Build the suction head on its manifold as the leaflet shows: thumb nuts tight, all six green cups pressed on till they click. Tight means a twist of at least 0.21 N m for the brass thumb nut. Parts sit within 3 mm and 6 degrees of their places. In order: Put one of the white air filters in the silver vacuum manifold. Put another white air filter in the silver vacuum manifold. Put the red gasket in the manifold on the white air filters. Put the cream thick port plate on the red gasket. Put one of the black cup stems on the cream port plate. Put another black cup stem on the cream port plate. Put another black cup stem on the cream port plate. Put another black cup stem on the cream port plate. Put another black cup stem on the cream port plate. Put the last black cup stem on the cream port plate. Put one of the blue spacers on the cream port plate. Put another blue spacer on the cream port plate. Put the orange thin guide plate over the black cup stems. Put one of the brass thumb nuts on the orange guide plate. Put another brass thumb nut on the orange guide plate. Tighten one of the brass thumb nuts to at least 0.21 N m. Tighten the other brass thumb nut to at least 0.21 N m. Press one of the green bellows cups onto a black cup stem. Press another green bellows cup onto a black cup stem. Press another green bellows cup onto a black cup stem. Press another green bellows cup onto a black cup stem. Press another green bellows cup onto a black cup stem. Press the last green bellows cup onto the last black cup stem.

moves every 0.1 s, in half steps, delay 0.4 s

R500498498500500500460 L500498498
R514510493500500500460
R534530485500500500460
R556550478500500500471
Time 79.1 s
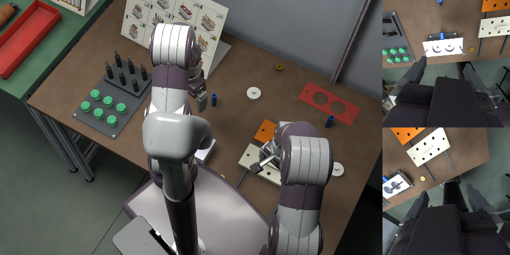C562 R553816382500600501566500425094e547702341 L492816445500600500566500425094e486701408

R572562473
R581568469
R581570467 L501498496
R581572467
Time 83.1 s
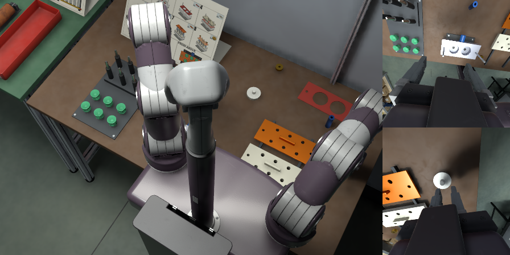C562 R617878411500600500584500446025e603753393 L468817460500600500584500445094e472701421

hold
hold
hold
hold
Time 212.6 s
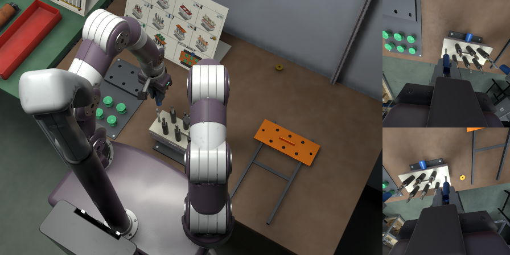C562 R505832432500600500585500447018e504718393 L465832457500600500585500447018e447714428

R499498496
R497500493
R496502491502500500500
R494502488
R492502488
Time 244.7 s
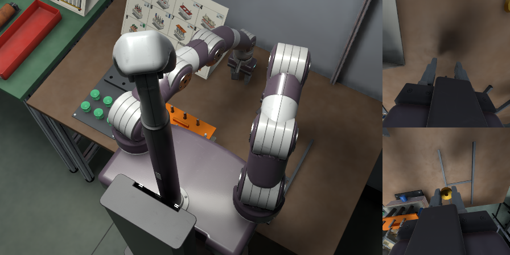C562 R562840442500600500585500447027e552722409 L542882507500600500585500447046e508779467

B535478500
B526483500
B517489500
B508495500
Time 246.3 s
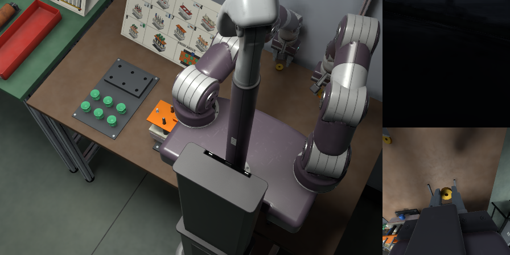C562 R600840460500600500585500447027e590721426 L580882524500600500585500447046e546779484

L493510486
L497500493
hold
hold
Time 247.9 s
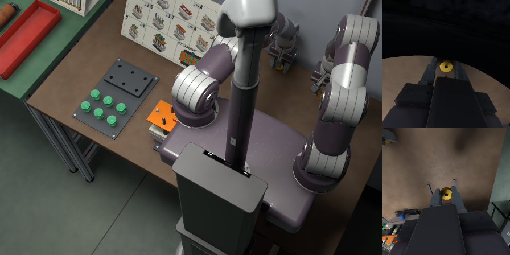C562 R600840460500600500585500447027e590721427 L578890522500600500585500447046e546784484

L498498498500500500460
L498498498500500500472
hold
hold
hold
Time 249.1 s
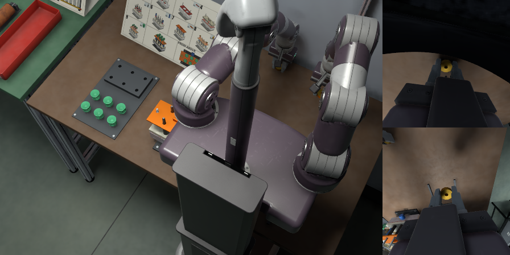C562 R600840460500600500585500447027e590721427 L578888522500600500585500447027e546783484

L421434476
L421434476
L423434477
L424434475
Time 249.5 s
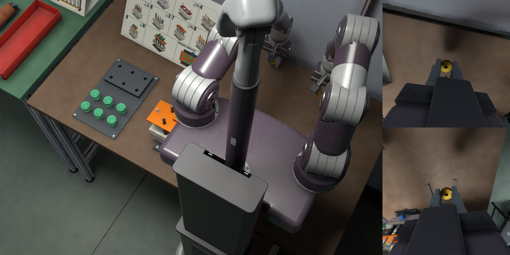C562 R600840460500600500585500447027e590721427 L567873518501600501585500447027e541761485

L422434474
L422434474
L421434476
L423434477
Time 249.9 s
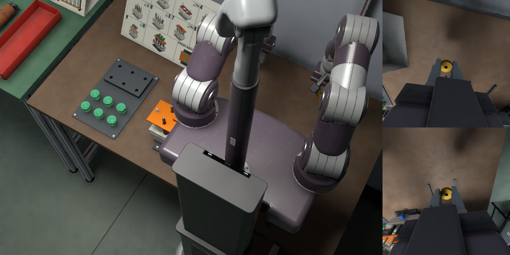C562 R600840460500600500585500447027e590722427 L551860514501600500585500447027e531743483

L427438478
L435444479
L449456482
L464468486
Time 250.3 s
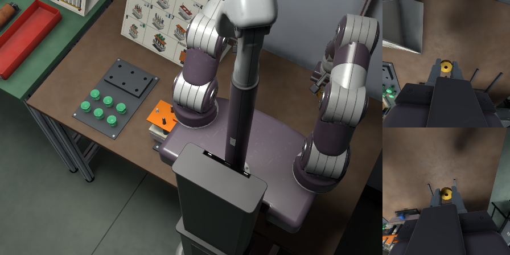C562 R600840460500600500585500447027e590722427 L536848509501600500585500447027e523732480

L481484492
L495494497
hold
hold
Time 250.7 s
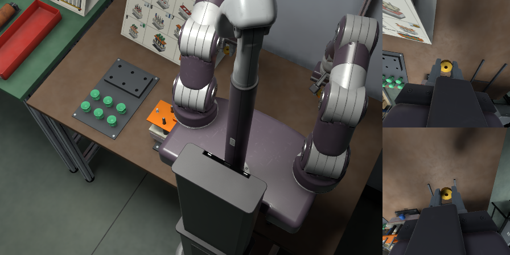C562 R600840460500600500585500447027e590722427 L524838505500600500585500447027e513721474

hold
B494502500
B484505500
L495496495 B472509500
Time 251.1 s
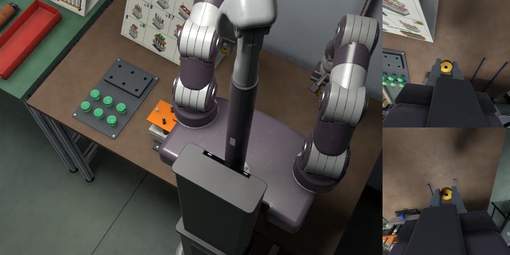C562 R600840460500600500585500447027e590722427 L522837505500600500585500447027e511719473

B462512500
B453515500
B446518500
B440519500
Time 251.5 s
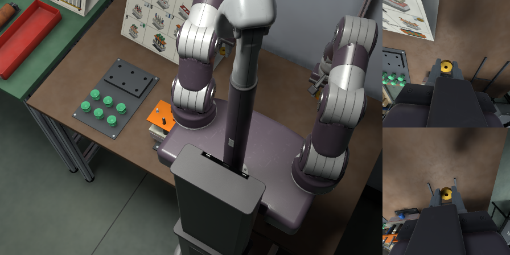C562 R598840458500600500585500447027e588721425 L520837503499600499585500447027e509719470

B437520500
B437520500
B439520500
B442519500
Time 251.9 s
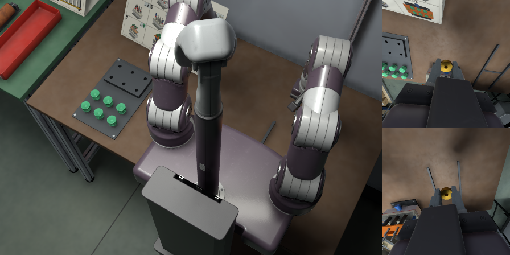C562 R580840442500600500585500447027e572721411 L502836488500600500585500447027e493719457

B448517500
B457514500
B466510500
B477507500
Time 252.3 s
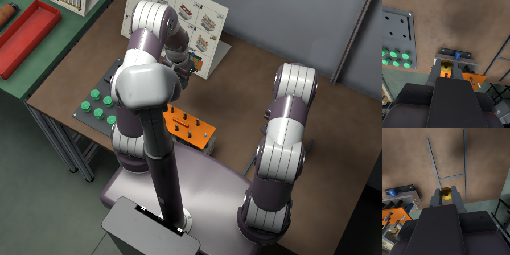C562 R558840425500600500585500447027e551722394 L480836470500600500585500447027e472719440

B488504500
hold
hold
hold
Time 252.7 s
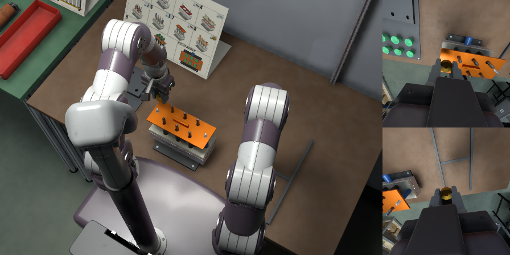C562 R544840413500600500585500447027e536722381 L466836458500600500585500447027e457719427

hold
hold
R474496506 L494512488
R452498522 L494526488
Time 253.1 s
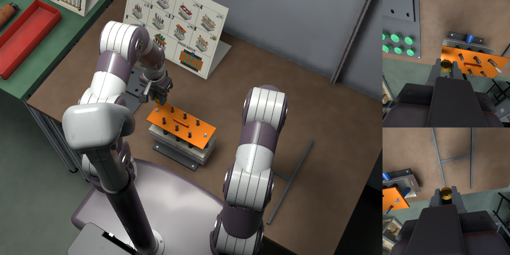C562 R544840412500600500585500447027e534722379 L466837458500600500585500447027e455719425

R431500536 L497520493
R414502544 L498506498
R407500547
R406498544
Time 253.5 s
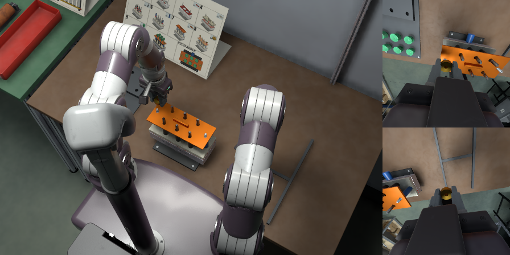C562 R540840413500600500585500447027e532722379 L465838456500600500585500447027e455720425

R411498541
R417500539 L501498496
R436502531
R454502522
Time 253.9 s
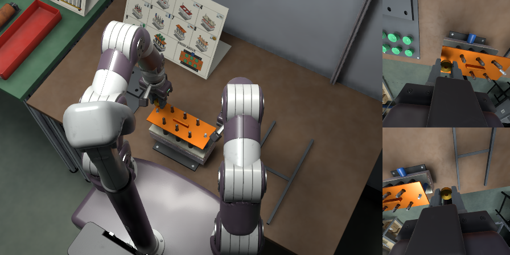C562 R520840424501600500585499447027e519725385 L465840456500600500585500447027e455721426

R477500509
R494498501
hold
R501498496
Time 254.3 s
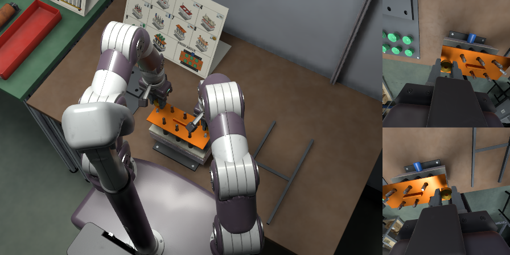C562 R506841431500600500585500447027e512728388 L465840456500600500585500447027e455721426

hold
hold
hold
hold
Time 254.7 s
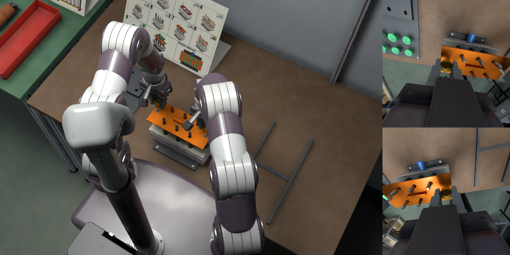C562 R505841432500600500585500447027e510729388 L465840456500600500585500447027e455721426

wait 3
L501498496
hold
hold
L501496496
hold
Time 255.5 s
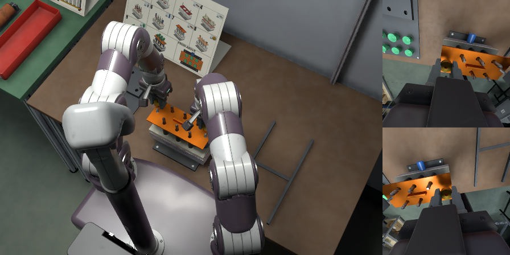C562 R504841432500600500585500447027e510729388 L465841456500600500585500447027e455721426

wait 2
L499500496
L498502491
L496502489502500498500
L494502488
L494504488
L496504489
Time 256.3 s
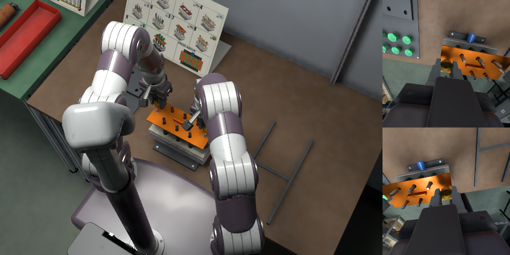C562 R504841432500600500585500447027e510729388 L465840456500600500585500447027e455721426

L498506491
L499508494
L501508496
L500508498
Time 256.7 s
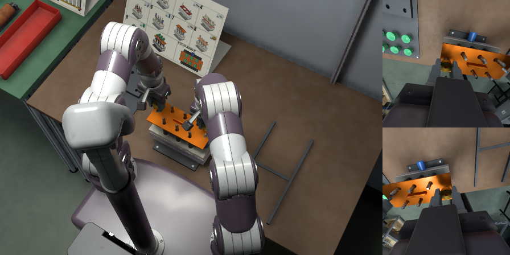C562 R504841432500600500585500447027e510729388 L464842454501600501585500447027e454721426

L500510498
L501510496
L501508496
L501508496
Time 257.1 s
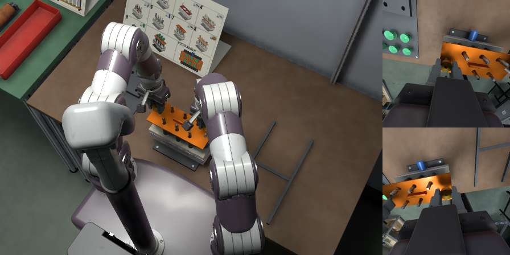C562 R504841432500600500585500447027e510729388 L463844453500600501585500447027e455723427

L501506496
hold
hold
hold
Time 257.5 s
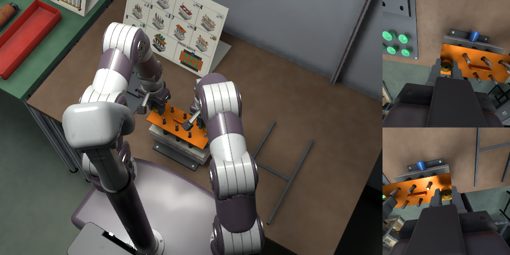C562 R504841432500600500585500447027e510729388 L463846453501600501585500447027e455725428

hold
R499500494
R496504489
R497506487
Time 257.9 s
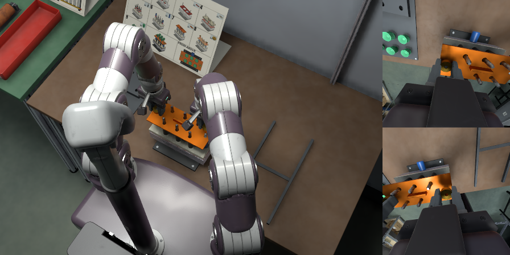C562 R504841432500600500585500447027e510729388 L463847454500600501585500447027e455725429

R496504489502500498500
R496504489
R496504489
R497506493
R499508496
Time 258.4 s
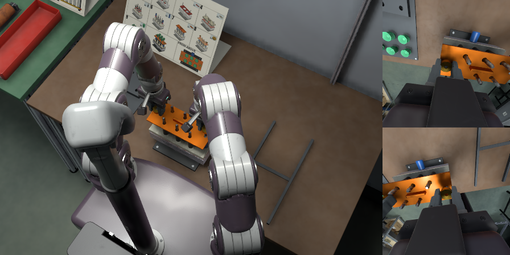C562 R504842431500600500585500447027e510729388 L463847454500600501585500447027e455725429

R501510496
R501510496
R501510496
R501516496
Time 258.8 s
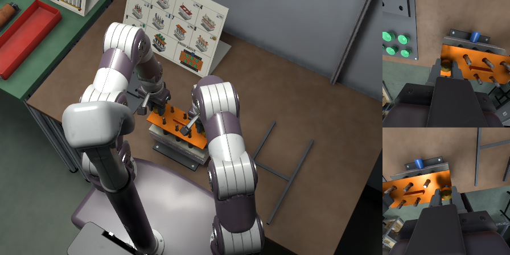C562 R503844430500600501585500447027e509730388 L463847454500600501585500447027e455725429

R501498496 L500498498
hold
hold
hold
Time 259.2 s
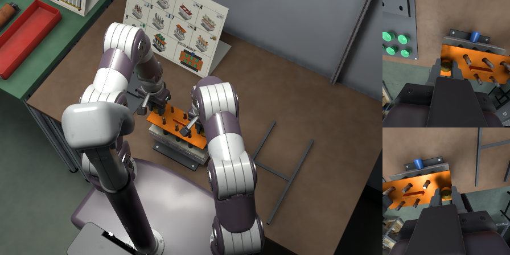C562 R503845430501600501585500447027e509730389 L463847454500600501585500447027e455725429

hold
L501498496
hold
hold
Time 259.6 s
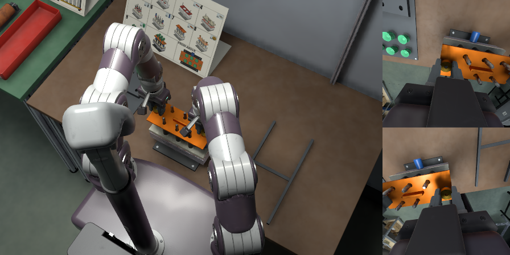C562 R503845430500600501585500447027e509731388 L463847454501600501585500447027e455726429

hold
hold
hold
hold
R503498497
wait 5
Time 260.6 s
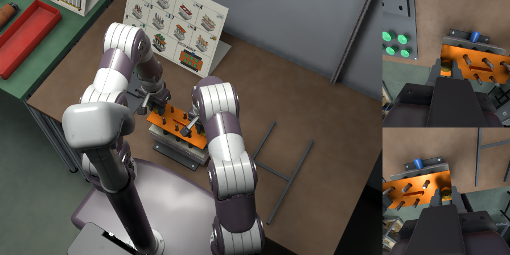C562 R503845429500600501585500447027e509730388 L463847454501600501585500447027e455725429

hold
R501496496
R499492496500500502500
hold
R501500496
R501508496
R500510498
R501510496
R501510496
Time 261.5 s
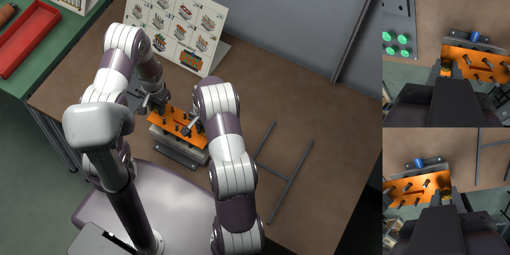C562 R503844429500600501585501447027e509730388 L463847454501600501585500447027e455725429

R499510496
R499508496
hold
hold
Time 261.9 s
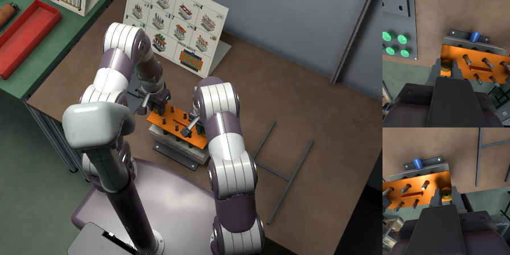C562 R503846429500600501585501447027e509731389 L463847454500600501585500447027e455725429

hold
R499498496500540500500 L500498498502540500500
R499498496500580500500 L500498498502580500500
R499498496500596500500 L501498496500594500500
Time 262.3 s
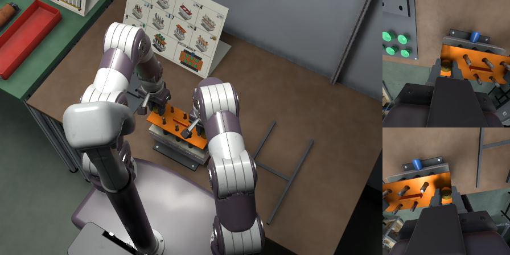C562 R503848429500600501585501447027e509733390 L463847454500600501585500447027e455725429

R499498496500596500500 L500498498500594500500
R499498496500598500500 L500498498502596500500
R499498496500598500500 L501498496502596500500
R499498496500596502500 L500498498502596500500
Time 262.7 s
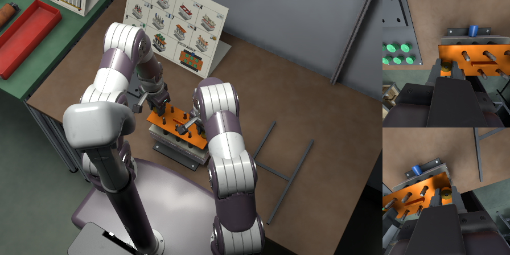C562 R503848429500600501560501420027e509733390 L463847454500600501559501419027e455725429

R499498496500596502500 L500498498502596500500
R499498496500598500500 L500498498502596500500
R499498496500598500500 L500498498502596500500
R499498496500596500500 L500498498502598500500
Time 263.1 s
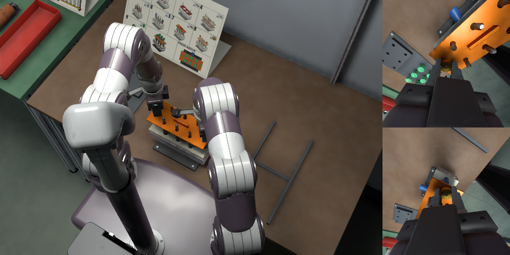C562 R503848429500600501493501400027e509733390 L463847454501600501493501400027e455725429

R499498496500590500500 L500498498502590500500
R499498496500558502500 L500498498502556500500
hold
L500498498502504500500
